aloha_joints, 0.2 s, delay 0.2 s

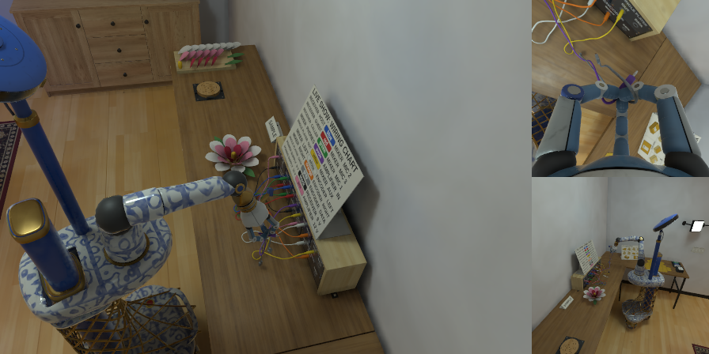R joints 102 37 92 104 125 -61 -75, 460 -300 345, 33 -27 -91, -22 -95 20, 0, tips 0 -9 134, 5 3 131, -6 7 135. Torso joints 589. Base. Camera 27 -902 1430, 38 56 -74, 86 -51 5
[1.777, 0.645, 1.614, 1.820, 2.185, -1.066, -1.305, 0.00, 0.000, -0.009, 0.134, 0.005, 0.003, 0.131, -0.006, 0.007, 0.135, 0.589, 0.000, 0.000, 0.000]

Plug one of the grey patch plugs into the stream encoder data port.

[1.718, 0.723, 1.514, 1.674, 2.132, -1.089, -1.399, 0.00, 0.000, 0.002, 0.125, -0.005, -0.003, 0.122, 0.009, -0.005, 0.120, 0.589, 0.000, 0.000, 0.000]
